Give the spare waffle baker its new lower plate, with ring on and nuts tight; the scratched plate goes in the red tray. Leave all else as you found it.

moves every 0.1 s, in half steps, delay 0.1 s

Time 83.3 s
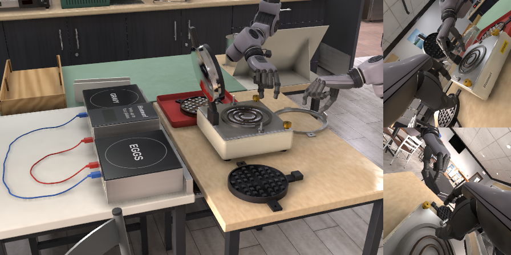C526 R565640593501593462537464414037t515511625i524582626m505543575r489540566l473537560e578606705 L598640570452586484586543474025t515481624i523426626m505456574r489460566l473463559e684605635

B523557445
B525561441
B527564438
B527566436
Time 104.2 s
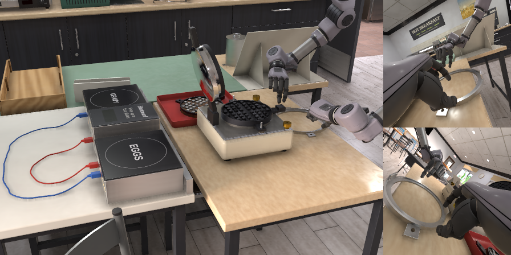C526 R590671655490587452498452412030t515515624i523577626m505543574r489540567l473537560e656598710 L616671609498582557551550430024t515480624i523426625m505456574r489460566l473462560e691604575

R500514500 L500514500
R500528498 L500528500
R501534494 L498534502
R504532491 L495532505
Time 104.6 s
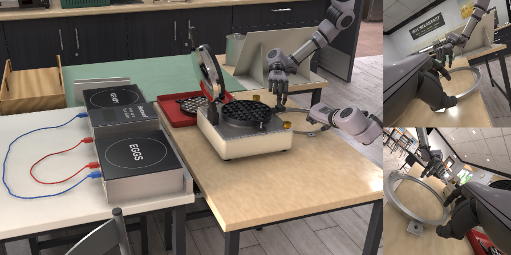C526 R590674655490587452498452412031t515515624i523577626m505544574r489540566l473537560e655599709 L616675609498582558551550430024t515480624i523426625m505456574r489460566l473462560e690604574

R507520485 L491520513
R508508481 L490508518
R512504480 L490502520
R512504480 L490502518t499502500
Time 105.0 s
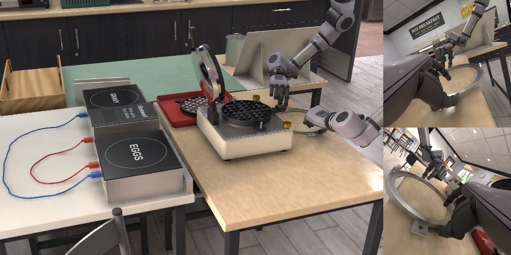C526 R591678652490587452498452412029t514516624i523577626m505544574r489540566l473537560e654601705 L614678612498582557551550430023t516479624i523426625m505456574r489460566l473462560e686605575

L493502513
R506504491
R504498493t505503501 L500498508
R503486495t506504501 L500486508t497496501
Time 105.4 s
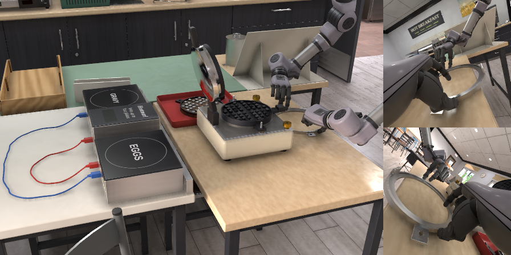C526 R592677650490588453499453412034t511511624i523577626m505544574r489540566l473537560e655601705 L613678613499582557551549429028t517484624i523426625m505456574r489460566l473462560e685605576

R505468497t506506501 L499468506t497494500
R502448498t506510500 L499448504t499491500
R502434498t505511500 L500434502t501488499
R500426498t505513500 L500426502t502487499
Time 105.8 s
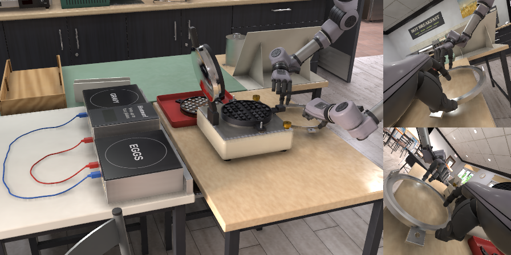C526 R592670650490588453499453412038t514508625i523577626m505544574r489540566l473537560e658599707 L613670613499582557551550429032t512488625i523426625m505456574r489460566l473462560e689604578

R502422498t504514499 L500422502t502486499
R502422498t504515499 L500422502t503485499
R502424498t504515499 L498422502t503484499
R500426498t504515499 L498426502t503483498
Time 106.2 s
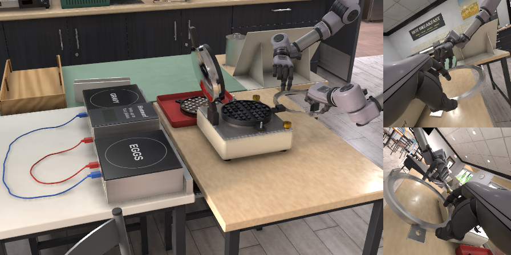C526 R592654651490588453499453412035t515511625i523577626m505544574r489540566l473537560e662594715 L614655613498583556551549429030t513486625i523426625m505456574r489460566l473462560e696602580

R500440498t504515499 L500442502t503483498
R503456496t505516499 L500456502t503483498
R503476496 L497476504t502483497
Rt505516498 L497490504
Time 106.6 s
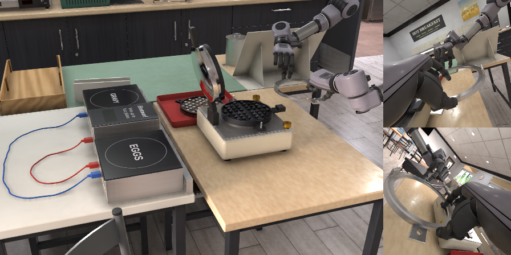C526 R592644651490588453499453412033t514512625i523577626m505544574r489540566l473537560e662590723 L614644613499582557551549429027t515483625i523426625m505456574r489460566l473462560e699601580

Lt502483497
R503498495t506517498
hold
Rt507517498 Lt502483497
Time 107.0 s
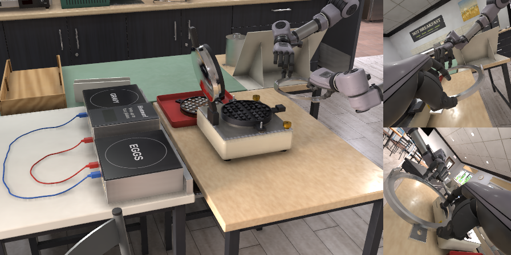C526 R591643651490588453499453412033t514513624i523577626m505544574r489540566l473537560e662590723 L614643613499582557551549429026t515482625i523426625m505456574r489460566l473462560e699601580

R502498492 L495498503
R487498485t507518497 L483498494
R469498473498498498500 L466500485502498500500
R443496458498496498500t507518497 L442500472502494500500t501482497
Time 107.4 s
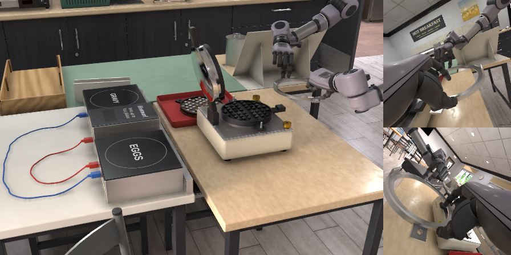C526 R590643650490588453499453412031t514514624i523577626m505544574r489540566l473537560e661590722 L612644611499582557551549429025t515482625i523426625m505456574r489460566l473462560e698601579

R429498447498494500500 L430498463502492502500
R420498441498494500500 L421498457502492502500
R417498438498494498500t508518498 L419498455504494501500
R414496440498496498500 L417498455504494501500
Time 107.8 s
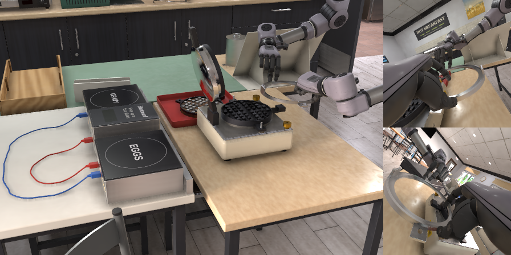C526 R572643639493588453504453412031t514514624i523577626m505544574r489540566l473537560e644601708 L597644602496582557554550432026t515482625i523426625m505456574r489460566l473462560e685606570

R414496440498494500500 L417498457502492502500t502481496
R418498441500494500500 L419498457502492502500
R419498439500494498500 L419500457502492502500
R417496436498494498500 L415498454502492502500
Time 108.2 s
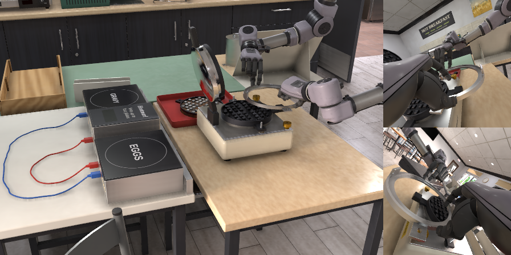C526 R556643630494588453507453412031t515515624i523577626m505544574r489540566l473537560e630604697 L583644593494582557556550434025t515481624i523426625m505456574r489460566l473462560e674607564

R417496438498494500500 L417498457502492500500
R422498441500496500500 L420498459502492500500
R430500445500496498500t507519498 L428498465502492502500
R448504457 L444502474502494502500
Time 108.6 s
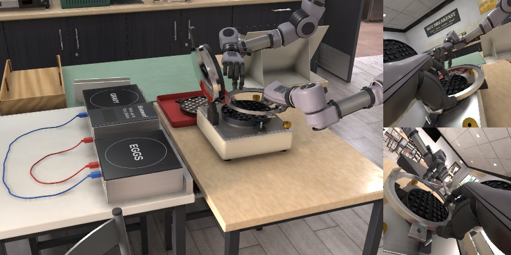C526 R539643619496588453511454412031t515515624i523577626m505544574r489540566l473537560e611601684 L567644583491582557560550437024t515480624i523426625m505456574r489460566l473462560e659606557

R469508471498498500500 L464508487
R491508484498500500500 L482506498
Rt507518497 L491502504502498502500t502482497
hold
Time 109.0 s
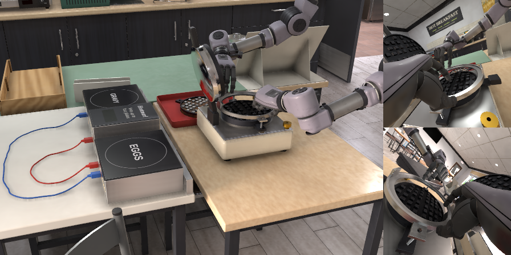C526 R533644615497588453513454412030t515515625i523577626m505544574r489540566l473537560e601597678 L561646579490582557561550438024t515480624i523426625m505456574r489460566l473462560e652604554

hold
hold
R504506493496500497500 L494498509500498500500
R503510495495500497500 L494500511498498500500
R503510495t506517497 L494502509
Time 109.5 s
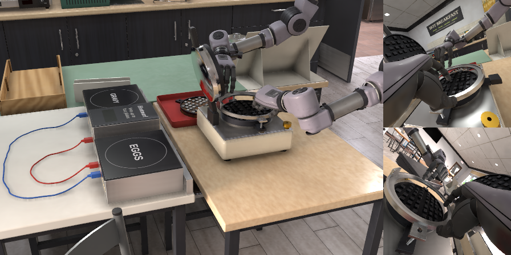C526 R532645615497588453513453412030t515516625i523577626m505544574r489540566l473537560e600597678 L561646579490582556561549438025t515481624i523426625m505456574r489460566l473462560e652604554

R503508495496500497500 L494504507
R506506493 L494502507
R506502493t506516497 Lt503481496
hold
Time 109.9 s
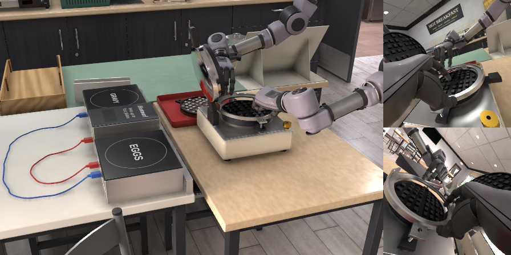C526 R532646615498588452513452413030t515516624i523577626m505544574r489540566l473537560e599597677 L561647580490583555562549438025t515481624i523426625m505456574r489460566l473462560e652604554

hold
hold
hold
L496498507
R506502493 L496500507
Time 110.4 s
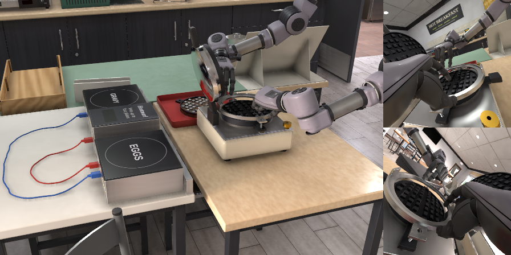C526 R532646615498588452513452413031t515515624i523577626m505544574r489540566l473537560e599597678 L561647580490583555562549438024t516480624i523426625m505456574r489460566l473462560e652604554

R506504493
R506506493 L494502507t501482496
R506506493 L494502507
L494502507t501483497
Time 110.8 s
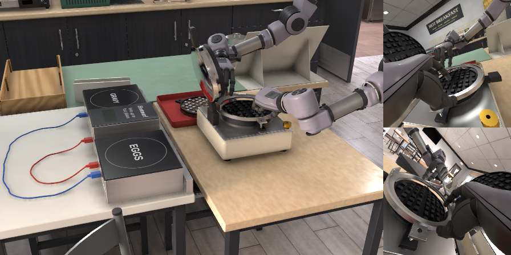C526 R532647615498588452513452413030t515515624i523577626m505544574r489540566l473537560e599596677 L561648580490583555562549438024t515480624i523426625m505456574r489460566l473462560e652604554

hold
hold
hold
R507510493t506516498 L496506507
R507518493 L496516507
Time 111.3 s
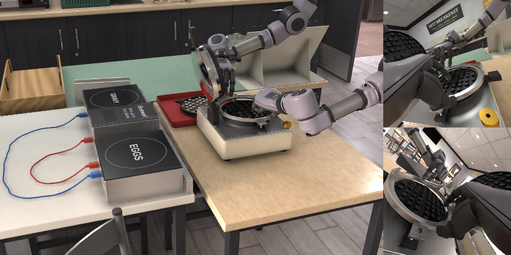C526 R532647615498588452513452413030t515515624i523577626m505544574r489540566l473537560e599596677 L561648580490583555562549438024t515480624i523426625m505456574r489460566l473462560e652604554

R507522493 L497520505504500503500
R504520493t506515498i500502500 L495518505t502485497i500498500
R504514493t507511499i501505500 L495510505t502489498i501495500
R503506496t507506500i501508500 L497502504t502493498i501492500
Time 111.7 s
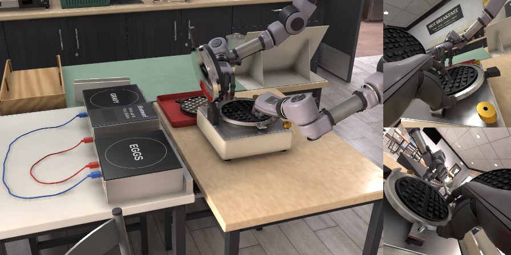C526 R532651615498588452513452413031t515515624i523578626m505544574r489540566l473537560e598596676 L561652580490582556561550438024t515480624i523426625m505456574r489460566l473462560e651604554

R502500498t507505500 L500500502t501496499
R500500500t505504500 L502500500t501497499
R500502502t504503500 Lt500499500
R499502504t503502500 L505498497t500501500
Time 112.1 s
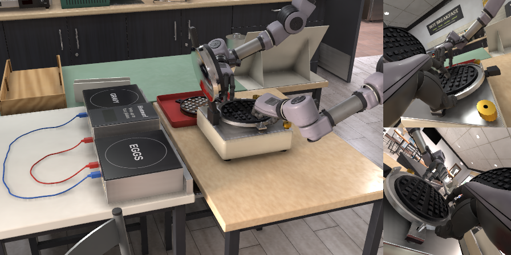C526 R532652615498587451513452413036t518514625i524585626m505544574r489540566l473537560e597595676 L561653579489582556561550439028t516480624i524419625m505456574r489460566l473462560e650604554

R498498508t502500500 L507496493t500502500
R496494509t501498500 L510494490t500503500
R494488511t500496500 L508490491t499506500
R492486509t496494500 L506486493t499507500
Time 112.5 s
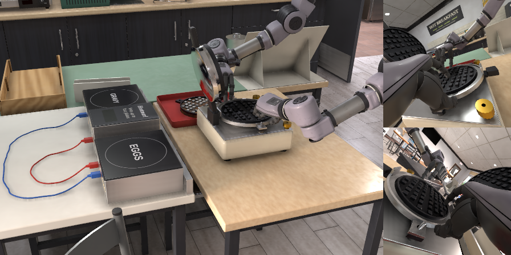C526 R531651616499587451512452413035t520514625i524585625m505544574r489540566l473537560e597595677 L562652578489582557561550439030t516482624i524418625m505456574r489460566l473462560e652604554

R495490505t496494500 L503490495
hold
hold
Rt499499500
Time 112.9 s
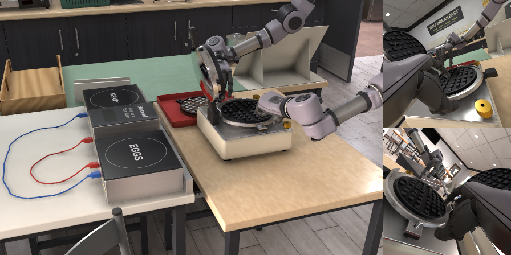C526 R530650617498587451512452413042t516508625i524585625m505544574r489540566l473537560e596595678 L563650577489582557561550439036t515488624i524418625m505456574r489460566l473462560e653604553

R500496500502500500500 L500496502
R502480500 L500480500498502500500
R509464506504498501500i500498500 L504464501494504501500t500498500i500502500
R531462517514490503500t500503500i500497500 L516460503481516502500t500496500i500503500
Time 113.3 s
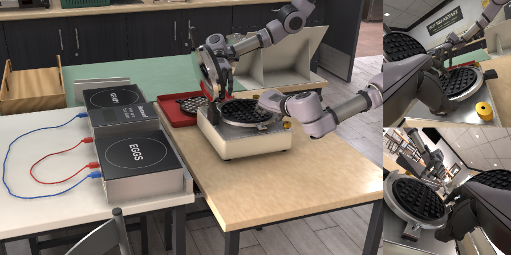C526 R531647617498588452512453413043t515507625i524585625m505544574r489540566l473537560e597595678 L563648577490582556560550438036t515489624i524418625m505456574r489460566l473462560e654604553

R557472530528480504500i500495500 L529470506469530502500t500489500i499510500m500500498r500500498l500500499
R576484538536474505500i500495500 L536482505459538502500t500497500i500502500m500501500r500501500l500501500
R580494541538472504500t500503500i500495500 L538492506454542503500t500497500i500503500m500501500r500500501l500501500
R583500541538472504500t500506500i500495500 L542498506452542505500t500498500i499504499m500500501r500500501l500500501
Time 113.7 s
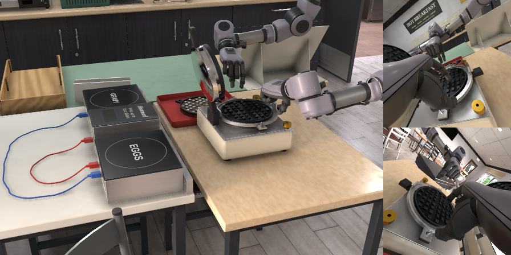C526 R543642624500595470526471408037t515510625i524580625m505544574r489540566l473537560e605599683 L569643577497593536544534417026t515482624i523424625m505457574r489460565l473463559e655604552

R581504541538472504500t500509500i500495500 L542502506452542505500t501488499i499515498m500500498r500499498l500499498
R571522535534476503500t500509500i500495500 L537520508459536502500t500500501i500501500m500499500r500500499l500499500
R556542528526482501500t500502500i500496500 L527540506467530501500t500498500i500501500
R532550515514490501500t500503500 L516546503482518500500t500504501i501494501r500500501
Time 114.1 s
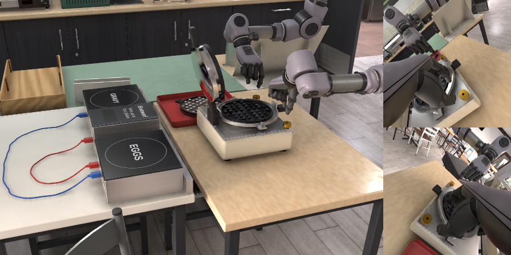C526 R558645633500600496543496410026t515519625i523574625m505544574r489540566l473537560e615603686 L577645578500600506519506402018t515477624i522431625m505457573r489460565l473462559e656605557

R513542507506494499500t500503499i500496499 L508540502r500500501
R500524500t501513498i499488498m500500497r500500497l500500498 L500524500
R498508500500500500500t500501500i500500501m500500501r500500499l500501500 Lt500501500
Ri500503501m500500501r500500501l500500501
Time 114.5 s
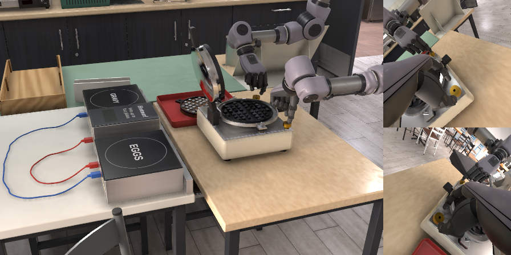C526 R561652634500600500546500411015t516525624i522566624m505544573r489540565l473538559e618604685 L579652578500600500513500401022t515479625i523428625m505456574r489460566l473462559e656605560

Rr500500502l500500501
R500502500r500500501 L500502498
R500512500 L502512498
R502524498 L503522496
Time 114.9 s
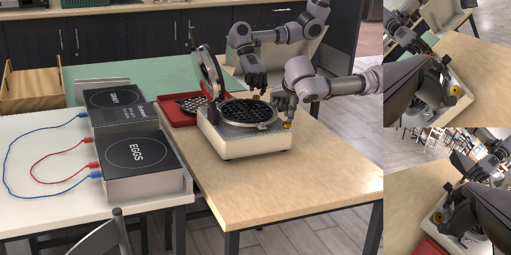C526 R561653634500600500546500411022t515521624i523572626m505544575r489540566l473538560e618604685 L579653577500600500513500401023t515480624i523428625m505456574r489460566l473462559e656605560

R502528498 L502526498
R500524498t500503500i500498500 L500524500t500498500i500501500
R498514500t500506500i500495500 L500516502t500495500i500504500
L500506500i499507500
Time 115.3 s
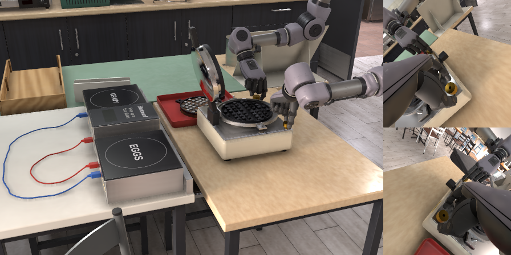C526 R561658634500600500546500411021t515522624i523571626m505544575r489540566l473538560e618604684 L579658577500600500513500401022t515479624i523428625m505456574r489460566l473462559e656605560

R500500500t500505500i500495500 Lt499495500i499509500
Rt500504500i500495500 Lt500496500i500504500
Rt500501500i500498500 Lt500496500i500504500
Rt500507498i499493498m500500499r500500499l500500499 Lt500499500i500501500
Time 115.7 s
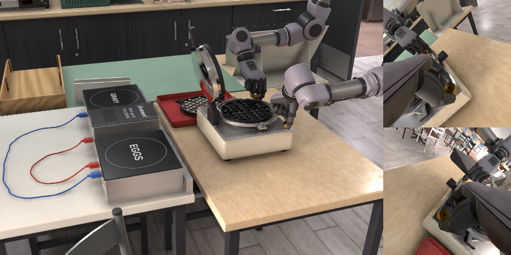C526 R561658634500600500546500411012t515527625i522565626m505544575r489540566l473538560e618604684 L579658577500600500513500401013t515474625i522435625m505456574r489460566l473462559e656605560

Rt501514496i499487495m500500497r500500497l500500497 Lt500493498i499508498m500500499r500500499l500500499
Rt502520494i499481493 Lt501486496i499515495m500500497r500500497l500500497
Rm500500497r500500497 Lt502481494i498519493
R500496500t503519494m500500497r500500497l500500498 L500496500m500500497r500500497
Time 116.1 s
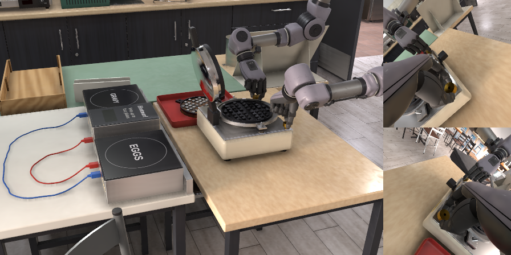C526 R561658634500600500546500411009t514530624i522563625m505544572r489540564l473538557e618604684 L579658577500600500513500401010t514472624i522437625m505456572r489460564l473462558e656606560

R500478500m500500497l500500498 L500478500t504481494i498519493m500500497r500500497l500500498
R498458500500498500500m500500497r500500497l500500498 L498458500500498500500m500500497l500500498
R489444496500490500500t504518494i498482493m500500497r500500497l500500498 L487442495500484500500m500500497r500500497l500500498
R475442491500480500500 L475442491500466500500t505482495m500500497r500499497l500500498
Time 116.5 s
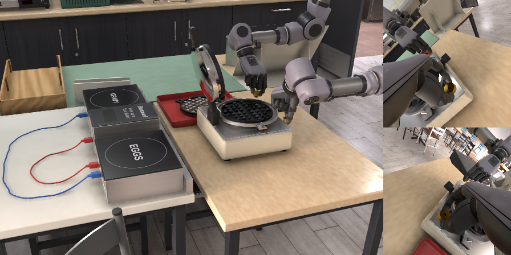C526 R561651634500600500548500413009t513530624i522563625m505544568r489540560l473538554e617603684 L578651577500600500518500402009t513471624i522438625m505456568r489460560l473462555e657605559

R462460486500470500500t505518494m500500497r500501497l500501498 L464462489500446500500t505483495i498517493m500500497l500499498
R457484483500462498500 L456486485500432500500t505484496i499516494m500500497r500499498l500499498
R455498483500458498500m500500497l500501498 L452498484500424500500t505485496i499515495m500500497r500499498l500499498
R451500482500458500500m500501498r500501499 L451500482500422500500t505486496i499514495l500499498
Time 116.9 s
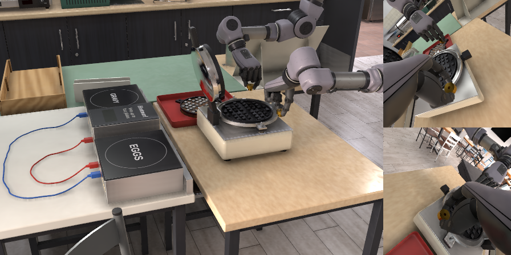C526 R553646631500600500566499425009t514530624i522564625m505544565r488541557l473539553e608600679 L571646574500600500553500415010t514471624i522438625m505456565r488459558l473461553e658606558

R451500482500458500500 L450502484500424500500t504486496i499513495m500499498r500499499
R453500482502458500500m500501499r500502499l500501499 L452502484500426502500t503487497r500499499l500499499
R457500483502458502500 L456502487500432502500i499513496
R464502487500458502500 L464504489500444502500t503486496i499514495
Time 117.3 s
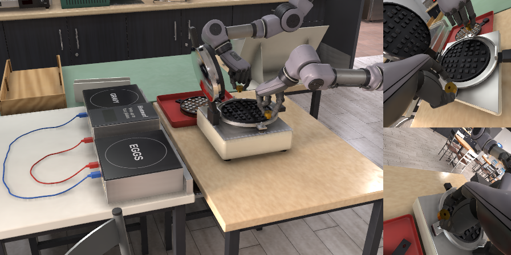C526 R543646628501600500586499448009t514530624i522564625m505545563r488543556l472539551e592592669 L561646571500600501589500455011t514472624i522438625m505455563r488458556l472460551e660606561

R479506492500462500500 L477508493500464500500t504484496i499515495
R493506496500472500500 L491508496t503485496
R500506500500484500500 L500508498498496500500t503486496i499514495
R500502500 L502504500498500502500
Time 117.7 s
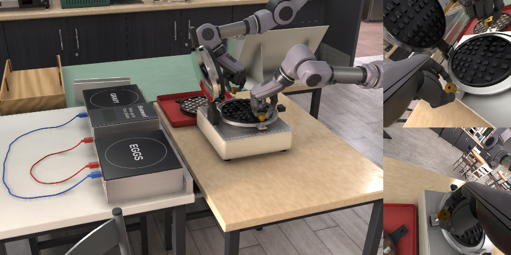C526 R540647626501600499596499470009t514530624i522564625m505545563r488543556l472540551e583584663 L557647570500600501597500475010t514472624i522438625m505455563r488457556l472460551e659606565

hold
Lt503487497i499513496
hold
R500502500 L500502502t503488497
R498506500 L499504504i499512496
